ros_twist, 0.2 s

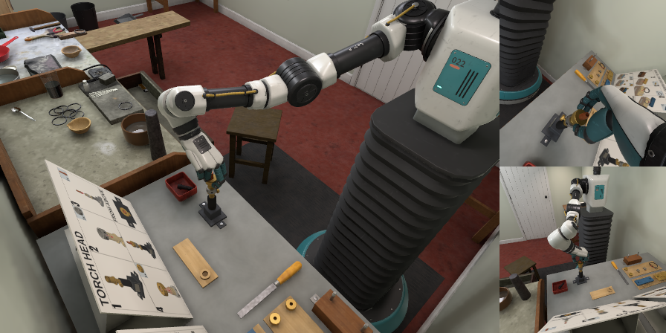R 563 -304 170, 0 0 -100, -15 99 0, 27, tips 15 25 124, 24 68 125, 6 68 125, -10 43 56, -22 42 51. Base. Camera 888 204 828, -47 -52 -71, -78 63 6

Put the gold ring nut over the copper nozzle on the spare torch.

twist: {linear: {x: 0.002, y: 0.000, z: -0.029}, angular: {x: -0.02, y: -0.02, z: 0.03}}
gripper: {position: 0.012}
thumb: {thumb_x: 0.000, thumb_y: 0.000, thumb_z: 0.000}
index: {index_x: 0.000, index_y: 0.000, index_z: 0.000}
middle: {middle_x: 0.000, middle_y: 0.000, middle_z: 0.000}
ring: {ring_x: 0.000, ring_y: 0.000, ring_z: 0.000}
little: {little_x: 0.000, little_y: 0.000, little_z: 0.000}
cmd_vel: {linear: {x: 0.000, y: 0.000}, angular: {z: 0.00}}
